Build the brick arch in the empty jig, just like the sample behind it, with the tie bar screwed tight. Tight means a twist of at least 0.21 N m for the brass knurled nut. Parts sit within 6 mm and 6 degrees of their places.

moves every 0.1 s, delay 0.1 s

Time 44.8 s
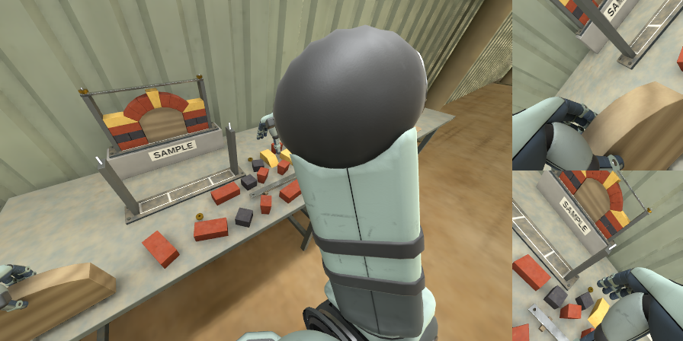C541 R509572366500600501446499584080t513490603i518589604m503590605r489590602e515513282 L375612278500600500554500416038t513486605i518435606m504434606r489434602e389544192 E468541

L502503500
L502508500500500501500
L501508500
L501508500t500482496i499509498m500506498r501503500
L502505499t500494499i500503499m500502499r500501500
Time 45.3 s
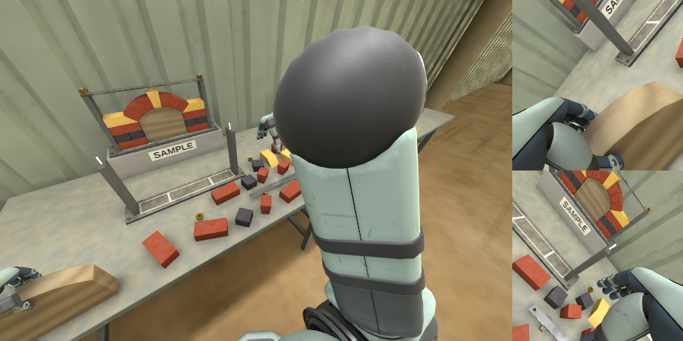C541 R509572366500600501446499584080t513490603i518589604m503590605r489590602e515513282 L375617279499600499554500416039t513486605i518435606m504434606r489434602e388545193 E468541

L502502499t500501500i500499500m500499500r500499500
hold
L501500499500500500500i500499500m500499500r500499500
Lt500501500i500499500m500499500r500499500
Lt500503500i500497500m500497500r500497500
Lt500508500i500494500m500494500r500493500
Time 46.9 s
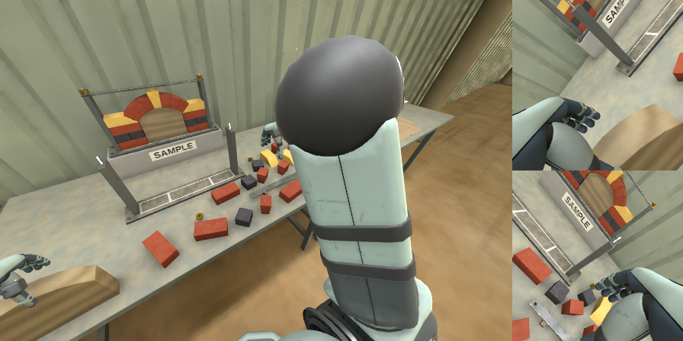C541 R513581369500600501444499583073t513497605i518582606m503583605r490584602e517515290 L382610286499600500552501414074t512504605i518417605m503418606r489418602e392537202 E468541

R516527508500498500500 L539510531500505500500
R515526507500498500500 L539512530500505500500e508495542
R515526507500498500500 L539512528500506500500
R515526507 L539513527500505499500
R515526507501498500500 L539513527501505499500
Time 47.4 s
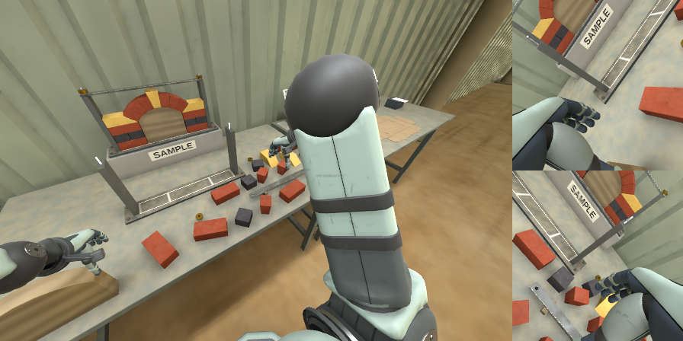C541 R521597374500600500441500581074t513496604i518582605m503582605r490583602e521519301 L404616302499600499543500410074t512504605i518417606m503418606r489417602e398533225 E468541

R515526508 L540513525501505500500
R515527508500498500500 L541514524500506500500
R515526507 L541514523500506500500
R515526507500498500500 L542513523501505500500
R514526507 L541511523501505500500e523510535
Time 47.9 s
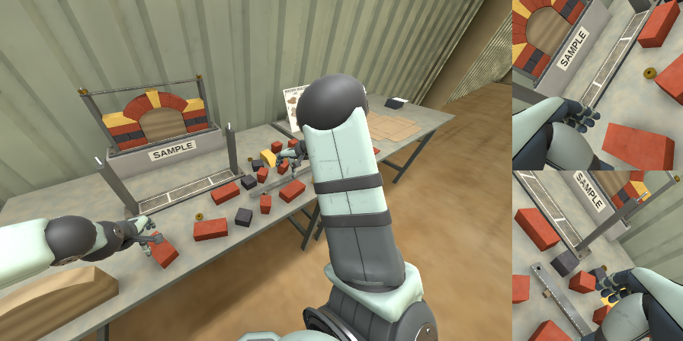C541 R529612379499600500438499579074t513496604i518582605m503582605r490583602e528527313 L426624317499600500533500406074t512504605i518417606m503418606r489417602e410534246 E468541

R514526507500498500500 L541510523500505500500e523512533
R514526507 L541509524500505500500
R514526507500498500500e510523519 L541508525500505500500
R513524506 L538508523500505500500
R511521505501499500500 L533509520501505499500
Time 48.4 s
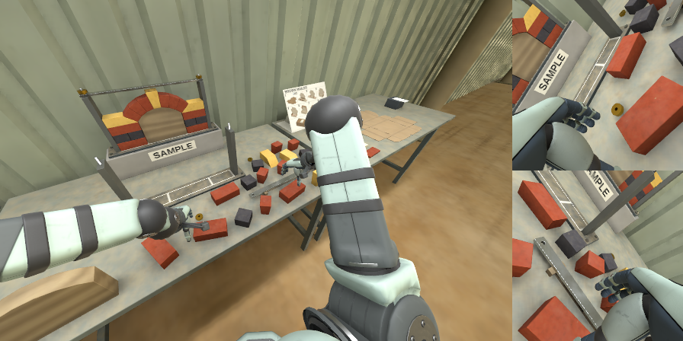C541 R537628384499600500435500576074t513496604i518582605m503582605r490583602e534538323 L451630332499600499523499403074t512504605i518417606m503418606r489417602e425540262 E468541

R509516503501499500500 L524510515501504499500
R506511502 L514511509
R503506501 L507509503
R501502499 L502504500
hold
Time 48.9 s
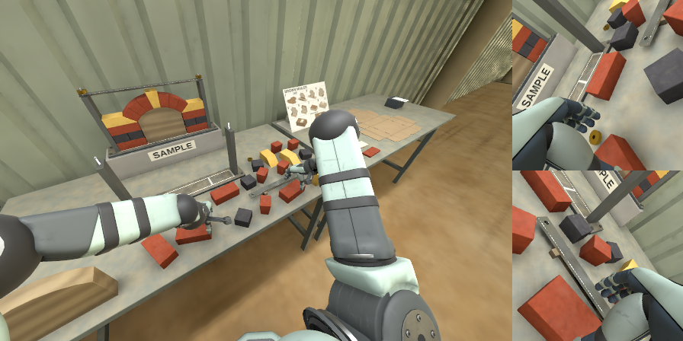C541 R540634386499600501435499576074t513496604i518582605m503582605r490583602e538542326 L459635337500600500520500402074t512504605i518417606m503418606r489417602e431545267 E468541

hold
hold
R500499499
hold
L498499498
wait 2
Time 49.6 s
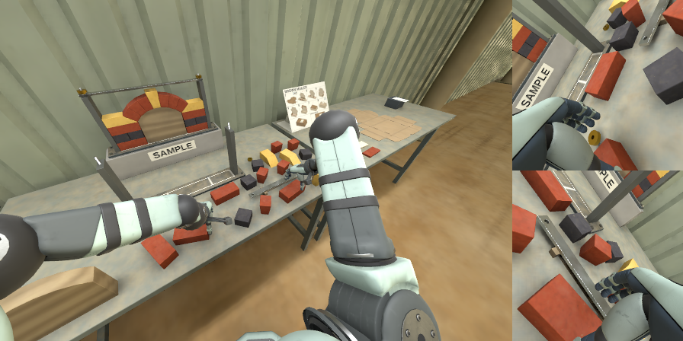C541 R540635386499600501435499576074t513496604i518582605m503582605r490583602e538542326 L458635337500600500520500402074t512504605i518417606m503418606r489417602e430545267 E468541

hold
L491500497
L480500495
L470499493500501500500
L466499492
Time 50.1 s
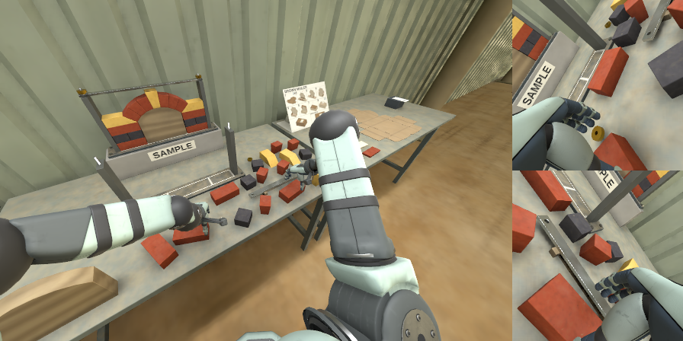C541 R540635386499600501435499576074t513496604i518582605m503582605r490583602e538542326 L450636336500600500519500402074t512504605i518417606m503418606r489417602e425544265 E468541

L471499493
L481499494
L491499497500500501500
L498499499
hold
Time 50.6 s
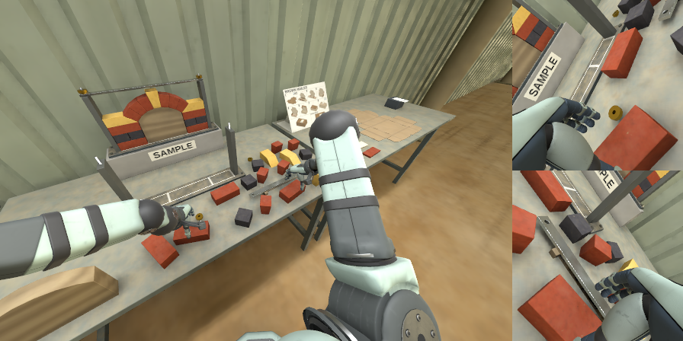C541 R540634386499600501435499576074t513496604i518582605m503582605r490583602e538542327 L442636334499600500519500402074t512504605i518417606m503418606r489417602e419544261 E468541

L499499498
R499499498t500502500i500498500m500498500r500498500 L499500498t500499500i500501500m500501500r500501500
R498503498t500503500i500499500m500499500r500497500 L499504498i499500500m500500499r500502500
R497510499t500511501i500495501m500497500 L500511498t500491501i500504501m500502500
R498519499500499499500t500501500i500500499m500499500 L500520499500500499500t500499500i500501500m500501500r500501500
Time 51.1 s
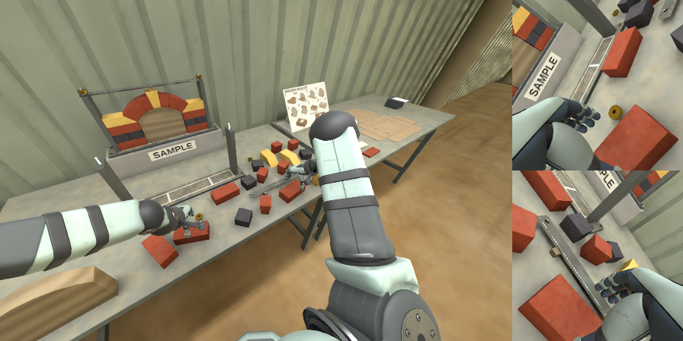C541 R540636386499600501435499576070t513498605i518581605m503581605r490581602e538544327 L441637334499600500519500402072t512503605i517418606m503418605r489419602e419545262 E468541

R499525499t500507501i500496501m500497500 L499525499t500499500r500501500
R499521499t500496499i500501499m500499500 L499521499t500490501i500505501m500504500e497517507
R500514499t500499500i500499500m500498500r500498500 L500516498t500502500i500499500m500501500e497516506
R500509498t500502499i500496499m500496500r500495500 L500510498t500499499i500502499m500504500r500504500e499510504
R500505498t500507500i500492500m500492500r500492500 L499506498t500499499i500504499m500506500r500507500
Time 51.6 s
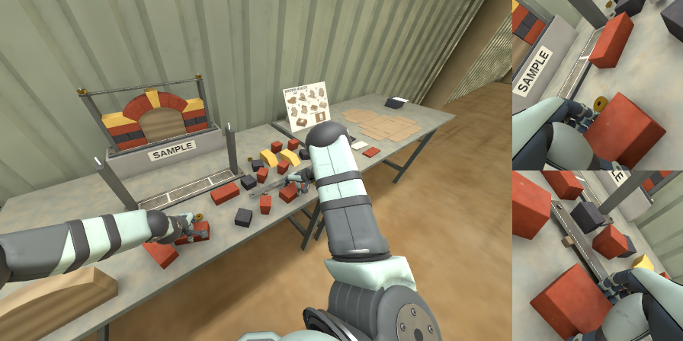C541 R540647386500600500434500575065t513501605i518579605m503579605r490579602e538551330 L441648333500600499519499402063t512497606i518421606m503421605r489420602e418553265 E468541

R500502498t500510500i500490500m500490500r500490500 Lt500493499i500508499m500510500r500510500
Rt500504500i500499500m500495500r500495500 Lt500491500i500510500m500505500r500504500
Rt500505500i500497500m500499500r500499500 Lt500497500i500505500m500499500r500499500
Rt501520498i500490500m500496499r500498500 Lt500493500m500502499r500501500
Rt502533494i500481499m500492499r500496500 Lt501478498i500511500m500507499r500503500
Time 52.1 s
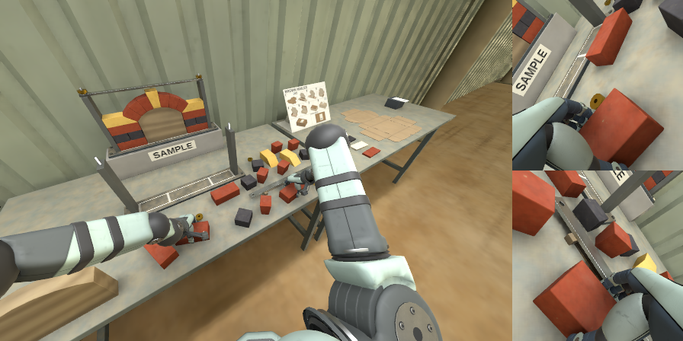C541 R540648386500600501434499575055t513506605i518573605m503573605r490573602e539551331 L441649334500600499519499402055t513495605i518427605m504426606r489426602e418553265 E468541

Rt502536491i499479497m500489498r500495500 Lt502466493i499519498m500511498r500504500
R499498499t502536491i499477497m500487498 L500498498t503465492i499521498m500511499r500505500
R499493499r500494500 L500492498t503464491i499522497m500513498
R498487499t503535491i500478497m500488498 L500483499t503465491
R494477497t502532492i500480497m501490498 L497470499501498500500i500522497r501505499
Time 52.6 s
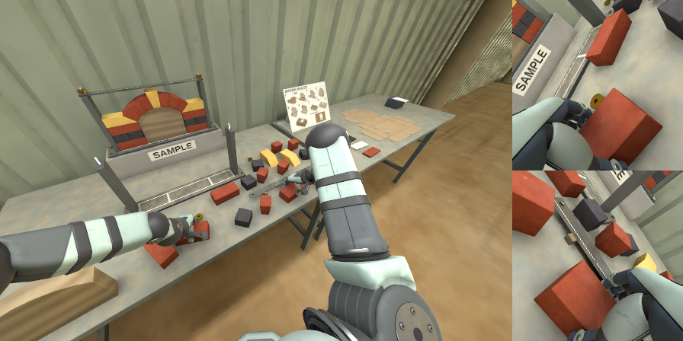C541 R539645385500600500434500575052t514508605i517572605m503573605r489572602e538550329 L441645333500600499519499402052t514492605i517427605m503427605r489427603e418551263 E468541

R488470494t501528494i500483498m501491499r501496500 L492461496500496500500t501468492i500521497m501512498
R480466492500501500500t500525496i500485499m501492499 L481460494500494500500t500471494i500518498m501510498
R474467492500502500500t499522496i500486499m500493499r500497500 L467466493501493500500t499475495i500516498r500504500
R471471492t499521497i500487499m500494499 L457479491500493500500t499477496i500514499m500508499r500503500
R468474492500501500500t499519497i500488499r500498500 L452488491500493500500t498479497i500513499m500507499
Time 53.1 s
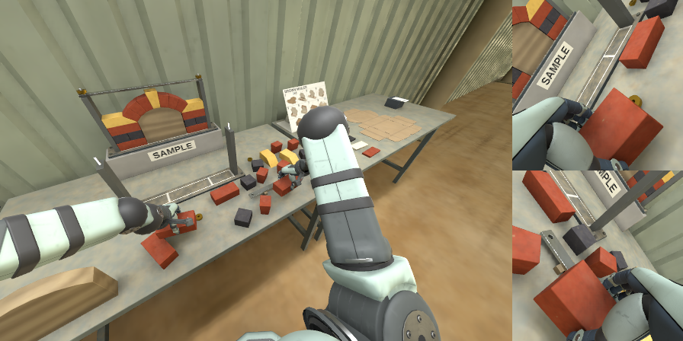C541 R528631383500600500435500576052t513507605i518572605m503573605r489573602e528537322 L428630331500600499529499404052t513493605i517428605m504428605r489428602e413540254 E468541

R466479491500502500500 L453488490500494500500t499480497i500511499m500506499e478501481
R464483490t500522497i500487499 L453483488500494500500t499481498e479499479
R465486489501501500500t500524497m500493499 L455483487500493500500t500480497
R467488490501501500500t500525496i499486499r500497500 L458487489501494501500t500477497i500513499m500507499
R474490492500501500500 L466490491501496501500t500472495i500515499m500508499
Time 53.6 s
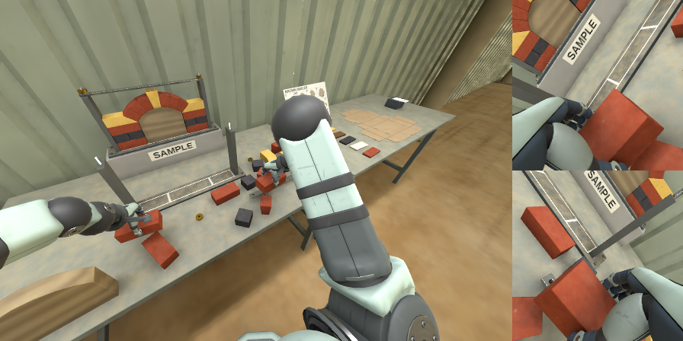C541 R508623378500600501437500578052t513507604i517572605m503573605r489573603e516531312 L401623326500600500542500409053t512493604i517428605m503428605r489428602e403539243 E468541

R481491494t500526496i499485499m500492499 L474493493500497500500t501470494i500517498m500509499r500504500
R490494496t501527496 L487495496t501469494
hold
L502497499t501471495
Lt501472496i500515499
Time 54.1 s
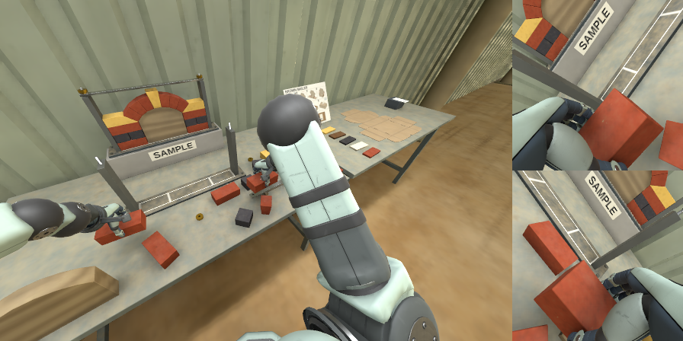C541 R504622377500600500438500578052t513508605i517572605m503573605r489573603e512530309 L395623325500600499543499410052t512493605i518428605m503428605r489428602e401539240 E468541

R501497498t500527495i500483498 Lt501474496i500514499m500508499r500503500
Rt500528495m501491499 Lt501475496
Lt500476496i500513499
hold
L502497498
Li500514499
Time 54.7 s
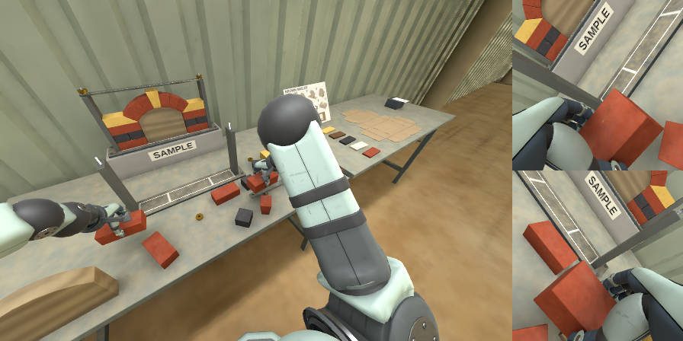C541 R504622376500600500438500578052t513507605i517572605m504573605r489573603e512530309 L396623325500600499543499410052t512493605i518428605m503428605r489428602e401539240 E468541

hold
Rt501527495i500484498
B502497500
B509490500
L501498500 B518480500
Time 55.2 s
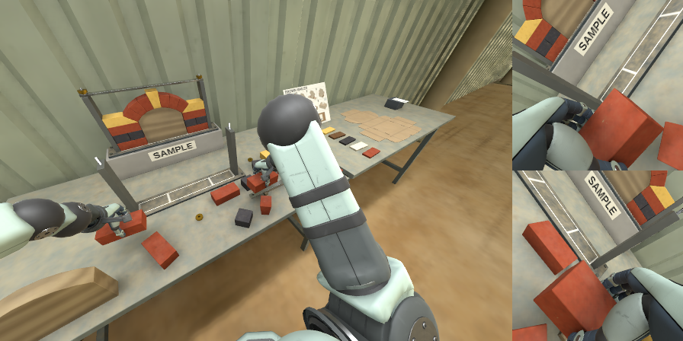C541 R504621377500600501438500578052t513507605i518572605m504573605r489573603e513530310 L396622326500600500543500410052t512493605i518428605m503428605r489428602e401540241 E468541

B527471500
Rt501526496i499485499m500492499 B534463501
B538458501
B540456501
B539457500
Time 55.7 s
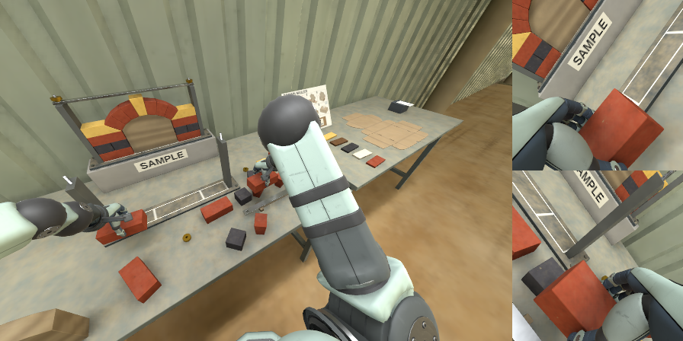C541 R504622376500600500438500578052t513507605i517572605m503573606r489573603e512530308 L396623325500600499543499410052t512493605i518428605m503428605r489428602e401540240 E468541

B535461500
B530467501
Lt501475496i499514499m501508499 B523474501
Rt501527495i500484498 B515484500
hold
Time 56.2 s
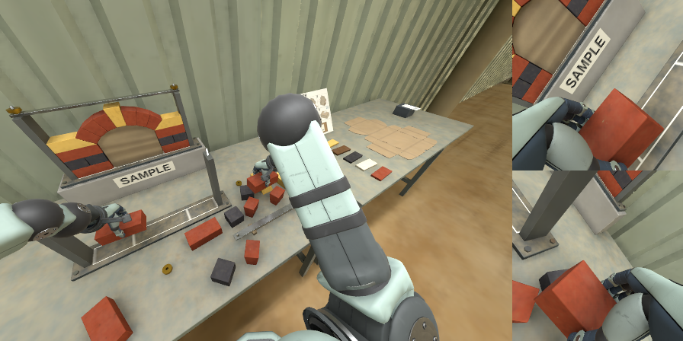C542 R504622375500600500438500578052t513507605i517572605m503573606r489573603e511530306 L395623323500600499543499410052t512493605i517428605m504428605r489428602e400539237 E468541

hold
hold
hold
hold
Rt501526496i500485499r501497499
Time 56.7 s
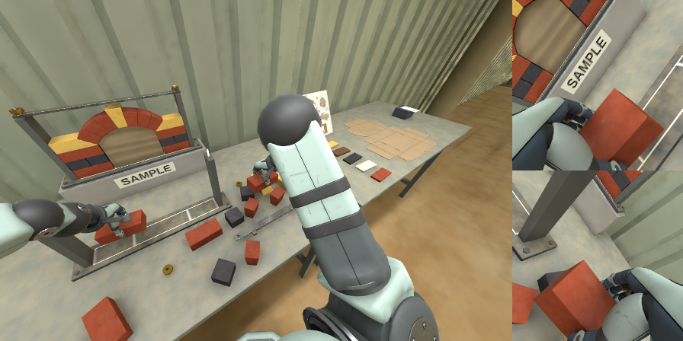C541 R504622377500600500438500578052t513507605i517572605m503573606r489573603e512530309 L396623325500600500543499410052t512493605i517428605m504428605r489428602e401540241 E468541

hold
hold
hold
hold
R495498493 L498499498
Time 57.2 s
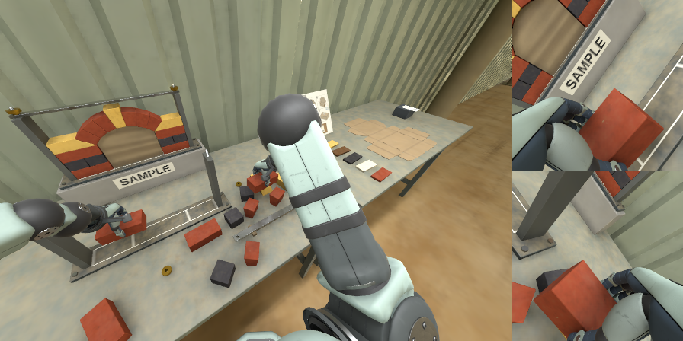C541 R504622377500600500438500578052t513507605i518572605m504573606r490573602e512530309 L396623325500600499543499410052t512493605i517428605m504428605r489428602e401539241 E468541

R489500488 L496502498500499500500
R481500480500501500500 L493505497
R475500473 L490507496500498500500
R469501468500502500500e484493477 L488509495
R465503465e492489477 L487510495501498500500
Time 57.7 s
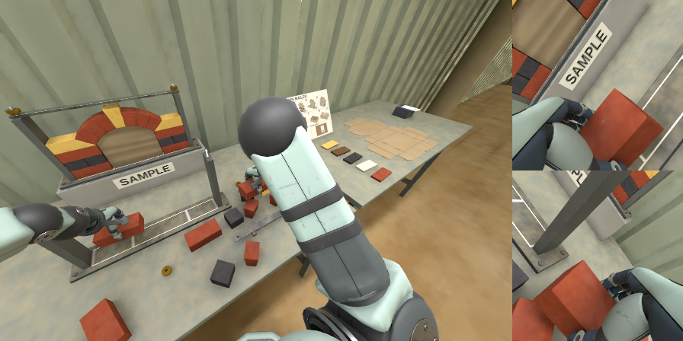C541 R491624363500600500440500580052t513507605i518572605m504573606r490573602e505528299 L391628324500600499546499411052t512493605i517428605m504428605r489428602e400542241 E468541

R463503465500501500500e496489479 L487510495501497500500
R464503468500502500500e498491482 L487509496500497501500
R462503470e498494486 L486509496500498501500
R460503471500501500500t501527495r500496500e497498491 L486510496500498500500
R457504474500502500500e496502497 L487510496500497500500t502474496m500508499r501503500
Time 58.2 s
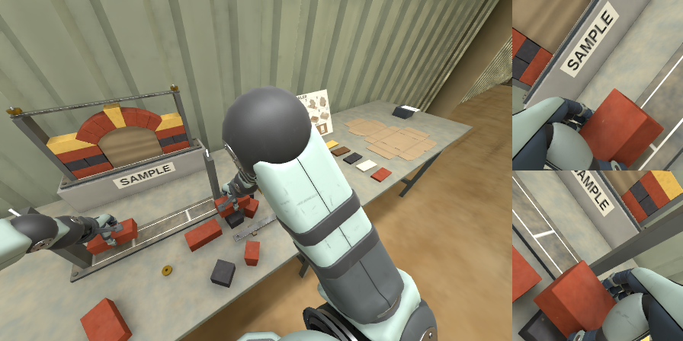C541 R472627348501600500441501581052t513507605i518572605m504573606r490573602e503523290 L383634322500600499549499413052t512493605i517428605m504428605r489428602e396547241 E468541

R456505480e495507505 L488510496500497500500
R455506489501501500500e493513514 L490509496
R455507499501501501500e492520523 L492509497501499501500
R460509514500502501500e492527530 L496506499
R468510527500502500500e489532529 L498504499500499500500
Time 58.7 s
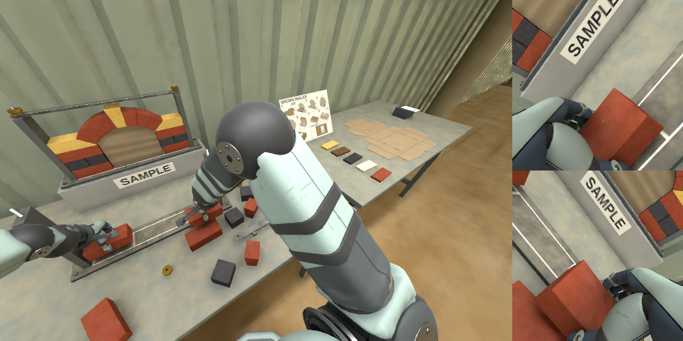C541 R446632345500600500444500583052t513507605i518572605m504573606r490573602e500531298 L378641321500600500552500415052t513493605i517428605m504428605r490428602e395551241 E468541

R479511532
R487512531501501501500
R495511522
R501509513
R502504505
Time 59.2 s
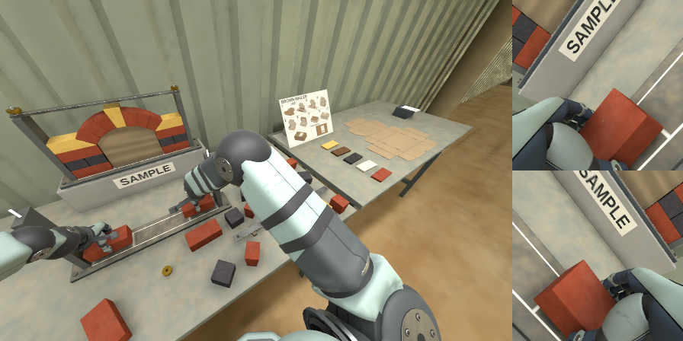C541 R439640359500600500446500584052t513507605i518572605m504573606r490573602e496544306 L377642321500600500553500415052t513493605i517428605m504428605r490428602e395552241 E468541

R502499501
hold
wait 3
R503496498 L503496500
R503495498
L503496500
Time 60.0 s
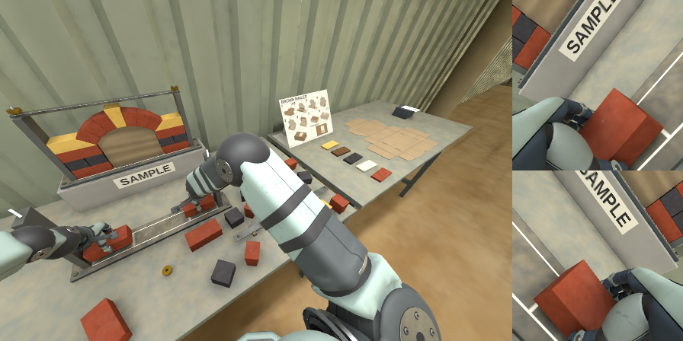C541 R439640359500600500445500584052t513507605i518572605m504573606r490573602e496544307 L378641321500600500553500415052t513493605i517428605m504428605r490428602e395552241 E468541

hold
hold
R505502501500500498500 L498502497500501500500
R508506503501500497500 L496506495499502500500
R507508503501500497500 L496508495499502500500
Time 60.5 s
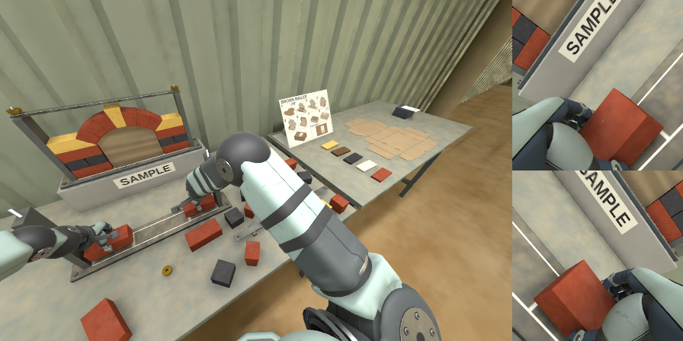C541 R440641360502600500446501584052t513507605i518572605m504573606r490573602e495545307 L377643321501600500552499414052t513493605i517428605m504428605r490428602e394553241 E468541

R504509502501500498500t501520497i499488499m500494499r500497500 L498509497t500480497i500511499m500506499r500502500
R504508500t500507500i500496500m500498500r500499500 L500507498t500493500i500504500m500502500r500501500
R503503499t500499500i500501500m500501500r500501500 L501502499t500501500i500499500m500499500r500499500
R503501499
Ri500501500m500501500r500502500 Li500499500m500499500r500499500
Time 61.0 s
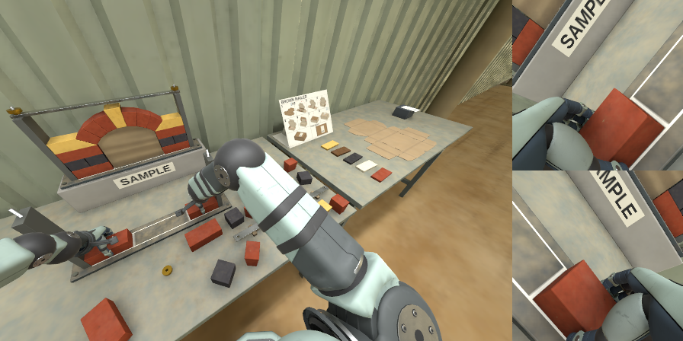C541 R441645361504600502445501584055t514505605i518574605m504574606r490573602e494548308 L375647320500600499551499414055t513495605i517427605m503427606r490427602e393555242 E468541

Rt499500500i500501500m500501500 Lt500501500i500499500m500499500r500498500
Rt500498500i500503500m500503500r500503500 Lt500503500i500497500m500497500r500497500
Rt500492500i500507500m500507500r500506500 Lt500508500i500493500m500493500r500493500
Rt500490500i500509500m500509500r500509500 Lt500509500i500491500m500491500r500491500
hold
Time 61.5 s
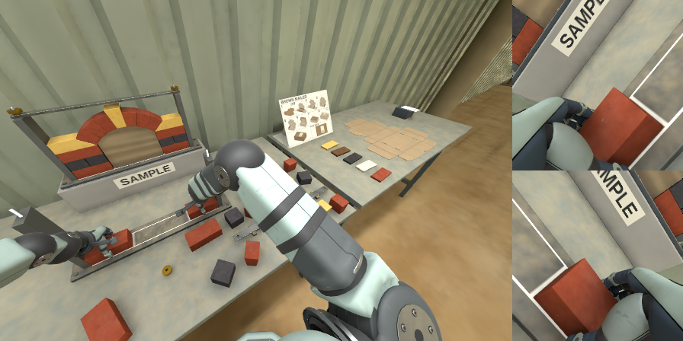C541 R441646361504600501445501584065t513501605i518579605m503579606r490578602e494548308 L375647320501600499551499414066t513500605i517421606m503422606r490422603e393555242 E468541

R501500500t499497500i500502500m500503500r500503500 Li500498500m500497500r500497500
Lt499500500
Rm500499500
hold
hold
R501489499 L501491499
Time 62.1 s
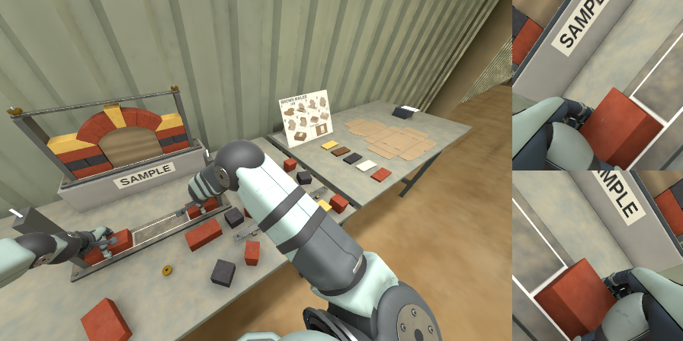C541 R441646361504600501445501584074t512496605i518583605m503583606r490583602e494548309 L375647320501600499551499414074t512504605i517418606m503417606r490417603e393555242 E468541

R501477499500499500500 L502483499
R501467497501497500500 L508477498500501501500
R502459494501495500500 L516474497500503501500
R503453490501491499500 L527479495499505502500
R504452485501488498500 L537488493499507502500
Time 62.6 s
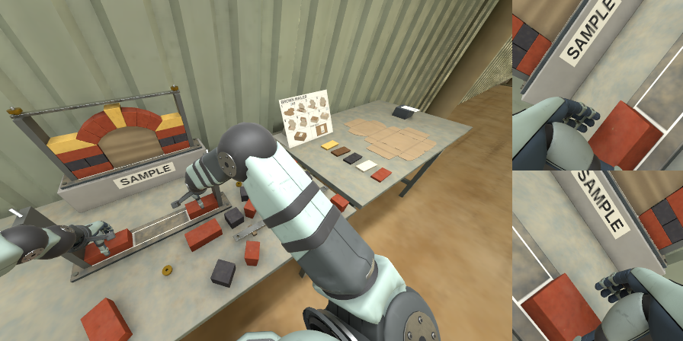C541 R442628359505600503439500579074t512496605i518583605m503583606r490583602e499535303 L382636319499600498547499412074t512504605i517418606m503417606r490417603e395547239 E468541

R506453482501486498500 L541494493499509503500
R509454480501486498500 L541497493499509503500
R513454478502486499500 L542498493499509503500e507494504
R516457478502487499500 L541499492499509503500
R522460480501487499500 L541500492499509502500
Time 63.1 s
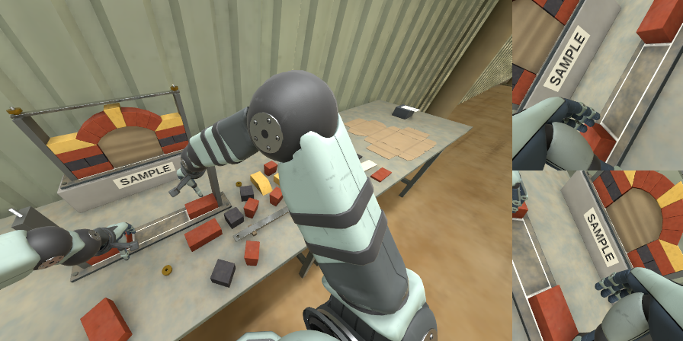C541 R447602348506599509420500560074t512496605i518583605m503583606r490583602e513517291 L404634315493600498531500405074t512504605i517418606m503417606r490417603e399541240 E468541

R529464483501486499500 L542500492499509502500
R539473490502486499500 L542501493499510503500
R547484499502487499500 L542501493499510503500
R548497510502486499500 L542501492499509503500
R545509517502486499500 L541501492499509503500
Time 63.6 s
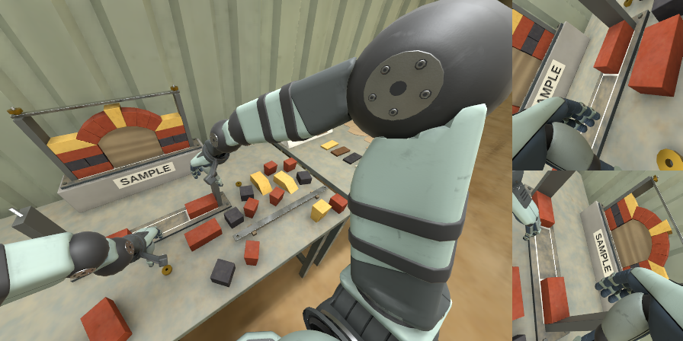C541 R470591347505599515406499534074t512496605i518583605m503583606r490583602e534509288 L428635311486599498511499401074t512504605i517418606m503417606r490417603e408537247 E468541

R539519523502487499500 L540500492500509503500
R534525527502487499500 L540500491500509503500
R527529528502486499500 L540499490500509503500
R521533530503486499500 L541498490500509502500e524496514
R516536531503487499500 L540497490500509503500e526496513
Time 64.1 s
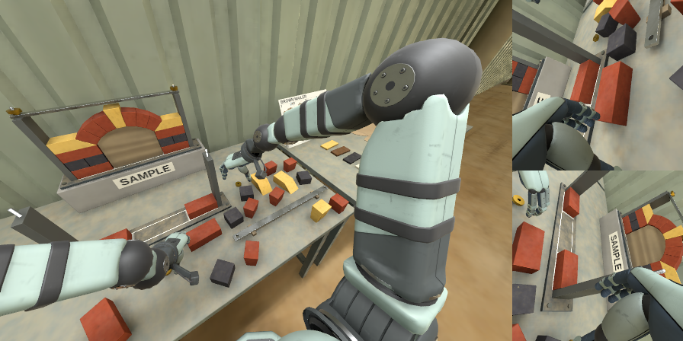C541 R485607363501598520400500508074t512496605i518583605m503583606r490583602e543518305 L450635306481598501494500400074t512504605i517418606m503417606r490417603e421533255 E468541

R511537530503487500500 L539496489500509503500
R507538529503486500500 L539496488500509503500
R505538527503487500500 L539496488501509502500
R503536523502488500500 L535499489501508502500
R501532518502490500500 L530501491500507502500
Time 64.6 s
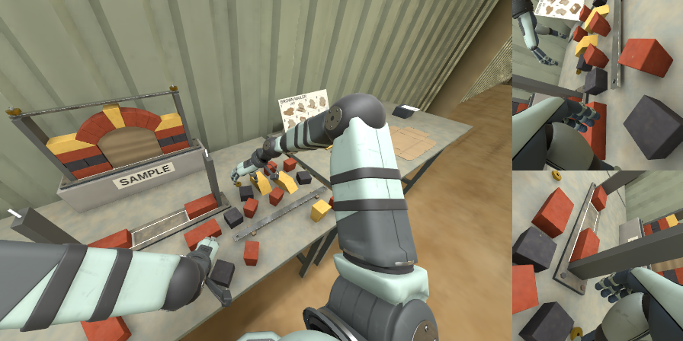C541 R488628379496597523401500483074t512496605i518583605m503583606r490583602e541538324 L471634301476597505477500403074t512504605i517418606m503417606r490417603e439530259 E468541

R500524511502494501500 L520505493500504501500
R499517505501497501500 L511507495501502500500
R499508501 L505505496
R499502499
hold
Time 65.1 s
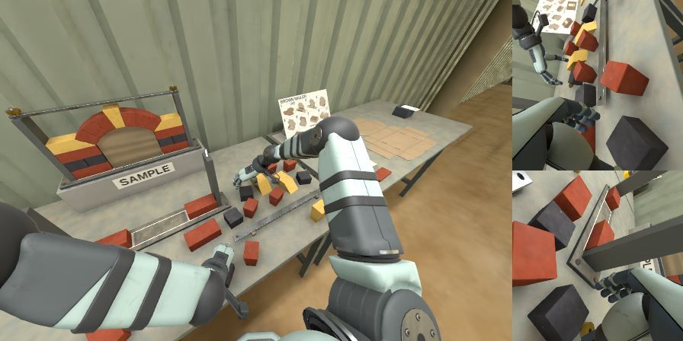C541 R488634382494597524402499479074t512496605i518583605m503583606r490583602e540546329 L475636299476597506475500403074t512504605i517418606m503417606r490417603e446531262 E468541

hold
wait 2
R499498498 L499500499
L497500499
hold
R499499498
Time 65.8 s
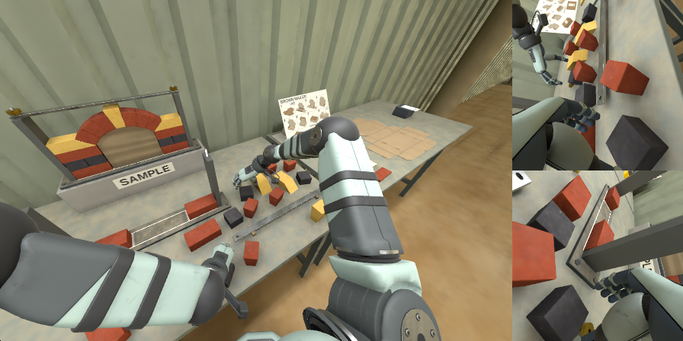C541 R488634382494597524402499479074t512496605i518583605m503583606r490583602e540546329 L475636299476597506475500403074t512504605i517418606m503417606r490417603e445531262 E468541

hold
hold
R500504499t500502500i500498500m500498500r500497500 L501505498t500498500i500502500m500502500r500502500
R500511499i500499500m500500499 L501511498i500501500m500500499r500503500e501511509
R500520499500500499500t500513502i500493501m500497500 L500519499499500500500t501486502i500507501m500504500e494523516
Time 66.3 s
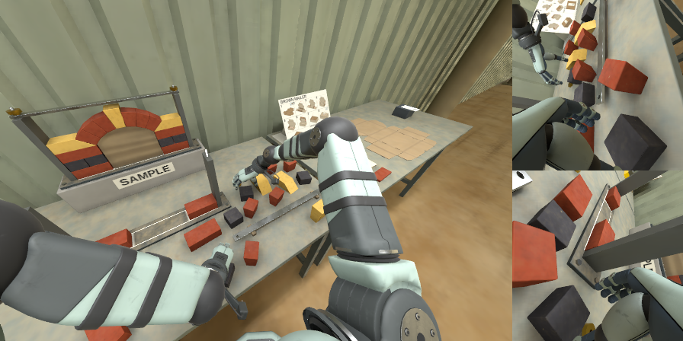C541 R487637382494597524402499479071t512497605i518581605m503582606r490581602e539548330 L475639299476597506475500403071t512503605i517419606m503418605r490418603e446534264 E468541

R500525499t500501500i500498500m500498500 L500525499t500499500i500501500m500502500e490533521
R500523499t500505500i500497500 L499523499500499500500t500493500i500504500m500503500e492531518
R500515498t501511500i500494501m500496500r500496500 L499516498t500487500i500507501m500504500r500504500e495522511
R500509497t500497499i500500499m500497500r500497500 L501510498t500503499i500500499m500503500r500502500e495516507
R500505497t500498499i500497500m500495500r500494500 L501505498t500506499i500502499m500505500r500505500e494512504
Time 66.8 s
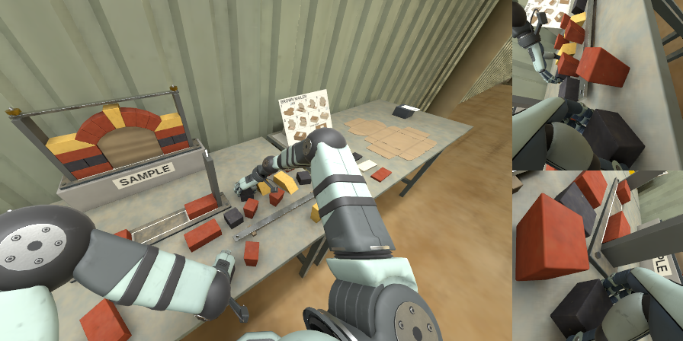C541 R488648381495597524402500479057t513507606i518575606m504578605r490578602e538555332 L475649299476597505475499403056t512493606i517425606m503423605r490422603e442547271 E468541

Rt500493499i500505499m500493500r500495500 L500503499t500507499i500495499m500505500r500507500e495506502
Rt500496499m500495500r500495500 Lm500505500r500509500e497503501
Rt500501500i499500500m500500499r500496500 Lt500499500i500502500m500501500r500504500
Rt501516500i500490500m500497499 Lt501484500i500512500m500503500
Rt502530497i499481500m500493499 L500499497t502470497i500520499m500506499r500504499
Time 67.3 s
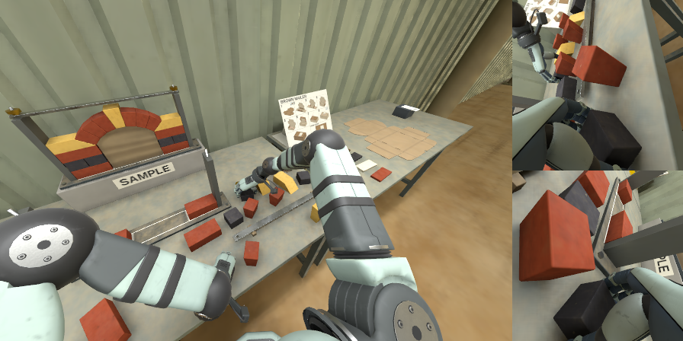C541 R488648381495597524402500479055t513506605i517574606m504573605r490573602e538555332 L475650299476597506475499403055t513495605i517428605m503427605r490428603e441549272 E468541

R500499499t502537493i500478498m500489499r500495500 Lt502463493i500522497m500510498
Rt502533493r500494500 Lt502467493m500510498r500506499
R499498498t502535491i500479497m500487498 L500498499t502465492i499522497m500513498
R500492498m500487498r500494500 L499491499r500506500
R500484498501501500500 L497484500
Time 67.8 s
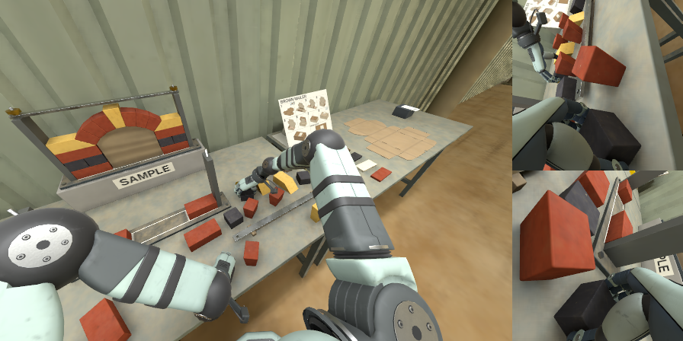C541 R488647381495597524402500479052t514508605i518572606m503572605r490572602e538555332 L475649299476597505475499403052t514493605i517428605m503429605r489429602e441547271 E468541

R499474496501504500500 L487479503500497500500t501465491r501506500
R499467493500508500500t500531493i500482498m500489498 L476476507500494500500
R498464488500512500500t499528495i500484499m500490499 L465477511500492500500t499466492
R496467481500515500500t499524496i500486499m500491499r500496500 L458481512500490500500t499468493i500520497m501511498
R494475472500516499500t498522497i500488499m501492499 L454485512500489500500t498472495i501517498m501509499r500505500
